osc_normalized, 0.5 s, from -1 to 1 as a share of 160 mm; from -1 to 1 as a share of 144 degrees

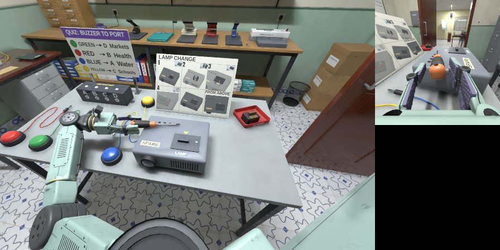R 719 -41 109, -40 -91 -9, -91 40 0, 52. Base. Head -27 45. Camera 229 -37 541, 63 -32 -71, -45 -89 0

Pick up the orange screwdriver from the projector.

[-0.002, 0.001, -0.011, -0.011, 0.004, -0.002, 0.99, 0.000, 0.000, 0.000, 0.000, 0.000]
